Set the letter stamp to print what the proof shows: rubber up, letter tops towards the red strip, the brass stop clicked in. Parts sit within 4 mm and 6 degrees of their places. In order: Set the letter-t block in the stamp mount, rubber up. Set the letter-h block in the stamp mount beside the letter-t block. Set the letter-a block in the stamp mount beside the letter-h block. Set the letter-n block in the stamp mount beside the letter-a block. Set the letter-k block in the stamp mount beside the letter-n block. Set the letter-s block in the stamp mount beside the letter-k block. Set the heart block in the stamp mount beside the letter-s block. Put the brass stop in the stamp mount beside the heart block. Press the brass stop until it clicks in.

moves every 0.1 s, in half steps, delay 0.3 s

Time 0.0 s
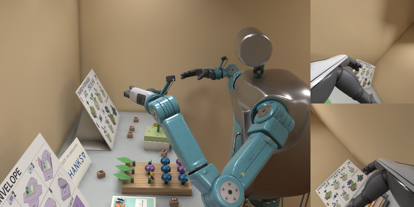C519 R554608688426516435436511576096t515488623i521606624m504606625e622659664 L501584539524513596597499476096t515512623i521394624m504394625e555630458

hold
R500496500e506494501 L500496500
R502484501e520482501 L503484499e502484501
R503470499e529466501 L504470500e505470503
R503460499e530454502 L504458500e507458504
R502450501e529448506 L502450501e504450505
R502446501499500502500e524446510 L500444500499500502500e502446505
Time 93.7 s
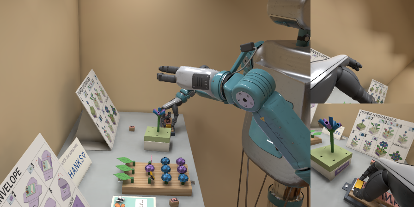C519 R527660653500590456400500499015t515526624i515569625m507544563e610616639 L525548468490513599599499511096t515512623i521394624m504394625e607593416

Ri500501500m500499507
Rm499500505
Rt500499500m500500502
Rm500501502
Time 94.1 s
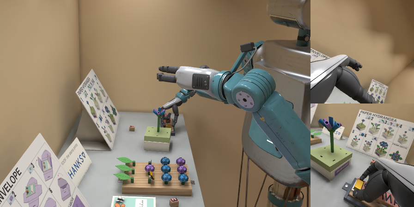C519 R527660653500590456400500499017t515524624i515570625m507543570e610616639 L525548468490513599599499511096t515512623i521394624m504394625e607593416

hold
R500498500t501496500i500503500
R500492500t501495500i500504500m500500501
R500486500
R504484500503500499500t500498500
R510484498504500500500
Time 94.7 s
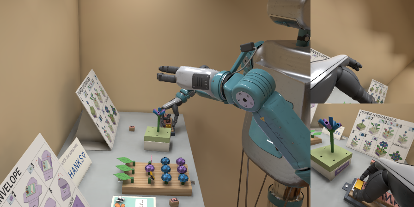C519 R527660653500590456400500499021t515522624i515573625m507544574e611615639 L525548468490513599599499511096t515512623i521394624m504394625e607593416

R519486498507500499500
R524490497512500499500
R526498498513500500500
R522504496511500501500
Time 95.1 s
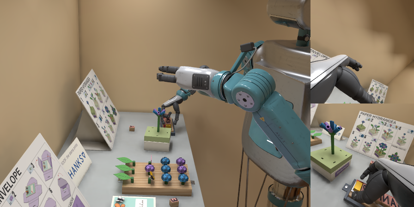C519 R528656653500591458400500499025t515519624i515575625m507543574e614615639 L525548468490513599599499511096t515512623i521394624m504394625e607593416

R514508498
R504510500
R500514500500500500500
R501516498
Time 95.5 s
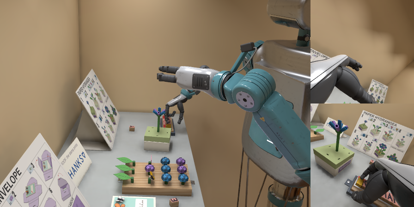C519 R533656653500594466400500499025t515519624i515575625m507543574e620615637 L525548468490513599599499511096t515512623i521394624m504394625e607593416

R503522499
R503526499
hold
Ri499503501
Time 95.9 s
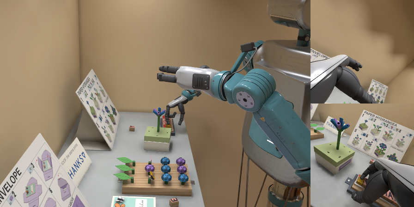C519 R533657653499594467400498499025t515519624i515574625m507543574e619616637 L525548468490513599599499511096t515512623i521394624m504394625e607593416

Ri499504501
Ri499505501
Ri498505501
R505510498i498506501
R505498498
R503480499i499505501
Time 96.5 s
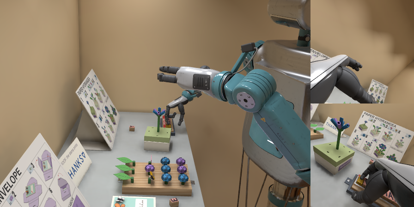C519 R533658653497594467400497499024t515519624i516573625m507543574e619616636 L525548468490513599599499511096t515512623i521394624m504394625e607593416

R501462503t500497500i499507501
R510452521t500491500i501507500
R520450544t500489500i501507499
R528442564
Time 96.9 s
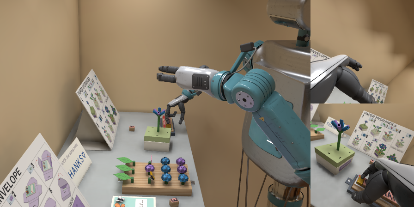C519 R534653653500594466400499499028t515518624i514580626m507543574e620614638 L525548468490513599599499511096t515512623i521394624m504394625e607593416

R531436570i500502500
R531438567
R526446558
R519460546
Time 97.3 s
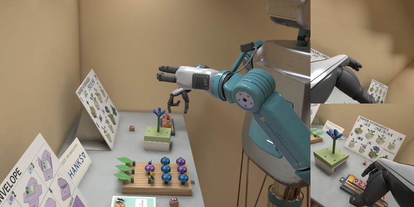C519 R539641665500594466400499499042t515508624i515586625m507543574e621608644 L525548468490513599599499511096t515512623i521394624m504394625e607593416

R515472532
R508486515
hold
hold
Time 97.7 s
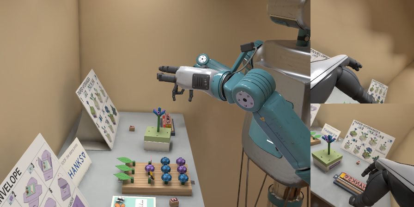C519 R544632675500594466400499499042t515507624i515586626m507543574e620602649 L525548468489513599599499511096t515512623i521394624m504394625e607593416

hold
hold
hold
R500500500
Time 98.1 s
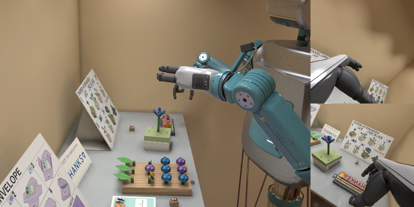C519 R544631676500594466400500499042t515507624i515586626m507543574e620602650 L525548468490513599599499511096t515512623i521394624m504394625e607593416

hold
hold
hold
hold
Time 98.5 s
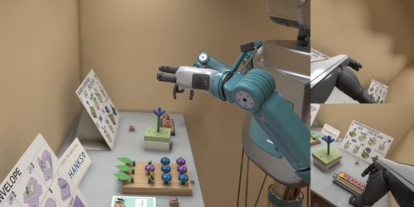C519 R544631676500594466400500499042t515507624i515586626m507543574e620602650 L525548468490513599599499511096t515512623i521394624m504394625e607593416

done
